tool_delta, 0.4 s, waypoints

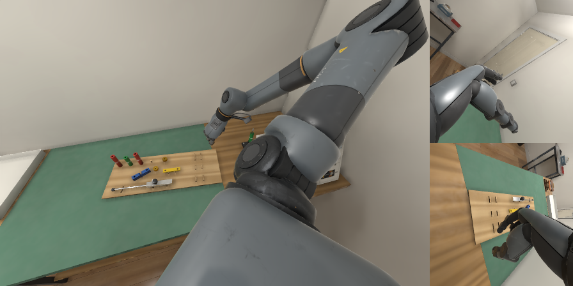R 2 486 480, -2 88 47, -69 32 -65, 20, tips 17 21 123, 26 71 125, 6 44 75, -13 40 66. L -516 130 -71, -26 2 97, 96 -11 26, 96, tips 17 13 122, 29 -106 123, 6 -107 125, -18 -107 121. Base. Head -57 48. Camera 1477, 0 74 67, 100 0 0

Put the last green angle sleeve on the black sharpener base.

R429580490495487548501t500500500i500500500m500500500r500500499 L500500500 B500500500 E501500
